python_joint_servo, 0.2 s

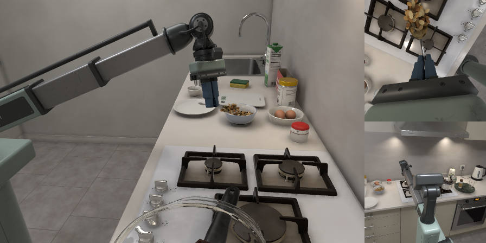R joints -7 111 191 204 -18 -103 -124, 914 45 200, 15 -29 -95, -81 -58 5, 8. Camera 951 -730 502, -15 90 -42, 99 14 -4
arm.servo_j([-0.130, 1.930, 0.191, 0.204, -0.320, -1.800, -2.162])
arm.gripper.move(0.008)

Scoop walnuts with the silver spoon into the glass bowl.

arm.servo_j([-0.063, 1.948, 0.186, 0.199, -0.308, -1.793, -2.244])
arm.gripper.move(0.000)
